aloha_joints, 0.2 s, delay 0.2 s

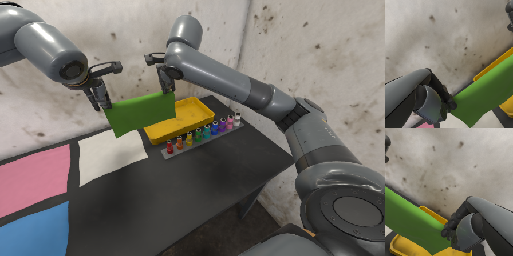R joints 60 56 -36 115 55 -89 56, 616 -133 1045, 7 7 -100, 99 7 8, 0, tips 13 48 118, 23 42 122, 6 61 122, -13 48 119. L joints 96 62 -70 97 -109 77 -116, 601 65 1041, 9 -4 -100, -99 -8 -8, 0, tips 12 -47 119, 23 -41 121, 6 -61 122, -13 -48 121. Torso joints 550. Base. Camera 127 -32 1311, 68 -28 -68, -38 -92 0
[1.671, 1.074, -1.222, 1.693, -1.895, 1.347, -2.017, 0.00, 0.012, -0.047, 0.119, 0.023, -0.041, 0.121, 0.006, -0.061, 0.122, -0.013, -0.048, 0.121, 1.053, 0.984, -0.634, 2.007, 0.959, -1.546, 0.981, 0.00, 0.013, 0.048, 0.118, 0.023, 0.042, 0.122, 0.006, 0.061, 0.122, -0.013, 0.048, 0.119, 0.550, 0.000, 0.000, 0.000]

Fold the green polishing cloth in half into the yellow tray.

[1.711, 0.847, -1.255, 1.438, -1.967, 1.335, -2.013, 0.00, 0.020, -0.065, 0.110, 0.022, -0.028, 0.114, 0.006, -0.056, 0.121, -0.013, -0.048, 0.121, 1.045, 0.994, -0.611, 1.811, 0.983, -1.411, 0.783, 0.00, 0.020, 0.063, 0.110, 0.022, 0.029, 0.114, 0.006, 0.060, 0.121, -0.012, 0.048, 0.119, 0.550, 0.000, 0.000, 0.000]
